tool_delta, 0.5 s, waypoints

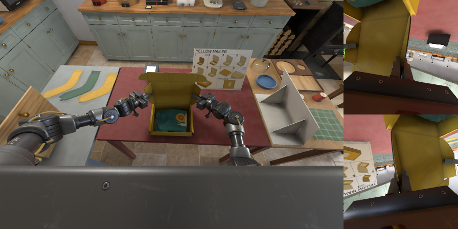R 145 640 510, -56 34 76, -81 -1 -59, 8. L -138 637 517, 58 34 74, -79 1 62, 6. Base. Head 0 60. Camera 824, 0 87 50, 100 0 0

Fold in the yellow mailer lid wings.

R499500500500500500501 L499500500501500500503 B500500500 E500500
